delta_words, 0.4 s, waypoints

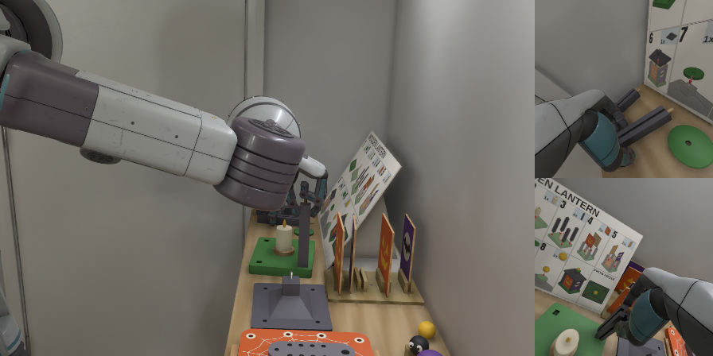R 102 425 1222, 3 100 2, 98 -3 -17, 9, tips 21 36 152, 25 75 154, 9 56 79. L 37 570 1577, 0 100 0, -21 0 -98, 43, tips 22 -26 153, 30 -89 155, 6 -89 154. Base. Camera 1414, 1 27 96, 100 -2 0

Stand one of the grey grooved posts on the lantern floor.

R up 1 ccw 1 close 9t500499500i500499500m500499500 L right 1 up 1 near 1 close 11t500495500i500507499m500505500 B500500500
